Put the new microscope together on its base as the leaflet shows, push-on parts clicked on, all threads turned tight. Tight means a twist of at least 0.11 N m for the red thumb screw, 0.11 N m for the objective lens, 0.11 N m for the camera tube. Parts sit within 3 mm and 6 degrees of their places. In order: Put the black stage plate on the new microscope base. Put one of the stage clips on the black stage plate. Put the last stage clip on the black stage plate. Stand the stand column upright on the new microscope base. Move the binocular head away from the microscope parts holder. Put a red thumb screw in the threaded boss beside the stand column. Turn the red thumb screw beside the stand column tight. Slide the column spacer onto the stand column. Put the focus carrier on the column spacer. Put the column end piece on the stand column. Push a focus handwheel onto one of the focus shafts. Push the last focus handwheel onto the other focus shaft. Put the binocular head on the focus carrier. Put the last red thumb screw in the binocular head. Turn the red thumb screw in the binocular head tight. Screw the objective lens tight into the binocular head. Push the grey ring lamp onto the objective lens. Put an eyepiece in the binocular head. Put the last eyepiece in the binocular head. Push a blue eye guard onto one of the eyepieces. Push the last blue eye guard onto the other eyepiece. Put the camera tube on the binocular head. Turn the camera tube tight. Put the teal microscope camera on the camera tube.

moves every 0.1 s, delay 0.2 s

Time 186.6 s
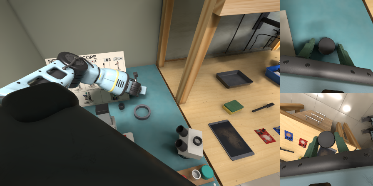C547 R645613261512599510435515425044e629543181 L499657407517574565596500474052e438565343 E534547

hold
L500498499e501496501
L501489498500500499500e497490502
L504477496
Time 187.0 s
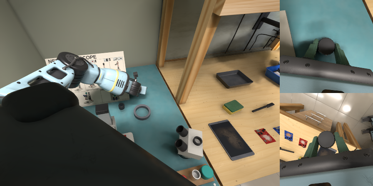C547 R645613261512599510435515425044e629543181 L499657407517574565596500474044e439565344 E534547

L508467490499500499500
L515462482499501498500
L521458477499502496500e489477503
L524458474498502494500e492477503
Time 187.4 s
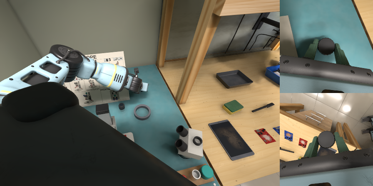C547 R645613261512599510435515425044e629543182 L503644403520574564596498473044e434557345 E534547

L528460473497502493500e496481502
L531461472497503493500e499485501
L533463471497504492500e502487501
L534466470497504491500e505489501
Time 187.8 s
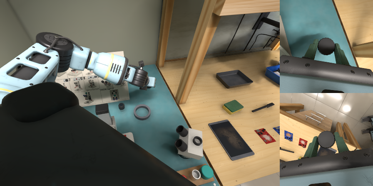C547 R645613261512599510435515425044e629543181 L515626391529574561595487470044e432548346 E534547

L537468469496504490500e508491502
L538468469496504490500e510491502
L539469470495504489500e513493502
L541467472495504489500e514493501
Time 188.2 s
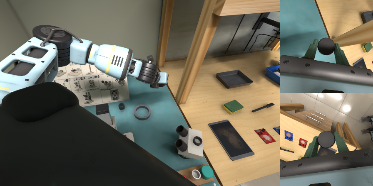C547 R645613261512599510435515425044e629543181 L530611377543572554590472466044e435544346 E534547

L541469473495505489500e517494501
L542468474495505488500e518494500
L542469476494505488500e519495500
L544467479493506488500e521495499
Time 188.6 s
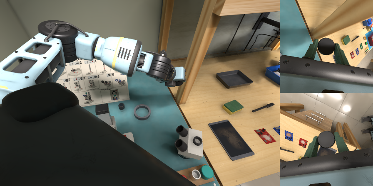C547 R645613261512599510435515425044e629543181 L549597365558567546581455463044e442541347 E534547

L545468480493506488500e523496499
L546466482493506488500e524496498
L545468483493506488500e525497497
L546467485493506488500e527497496
